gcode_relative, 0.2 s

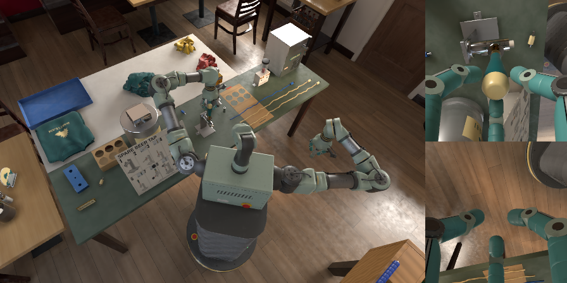R 318 -409 265, 0 0 -100, 0 100 0, 31, tips 0 -24 147, 20 12 147, -20 12 146. L 503 203 300, 0 0 -100, -35 -94 0, 37, tips 0 27 146, 23 -13 147, -23 -13 146. Base. Camera -419 57 1385, 53 7 -85, 17 -98 3

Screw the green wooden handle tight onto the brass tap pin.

T1 G91 G1 X0.0 Y0.0 Z0.0 A0.0 B0.0 C0.0 S30.6
T2 G91 G1 X0.1 Y0.8 Z-0.7 A0.5 B-0.2 C1.3 S36.9
